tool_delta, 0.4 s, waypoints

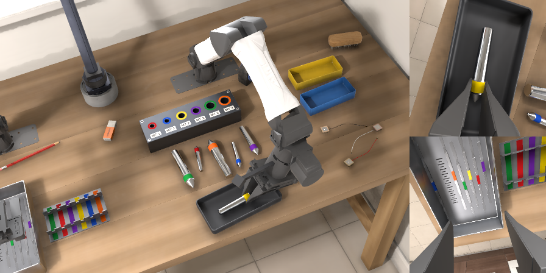R -540 1032 553, 3 100 -2, 94 -2 33, 75. L 1 1135 656, -38 92 -13, -47 -7 88, 17. Camera 1154, -7 80 59, 100 9 0

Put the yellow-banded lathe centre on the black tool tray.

L500500500500500500519
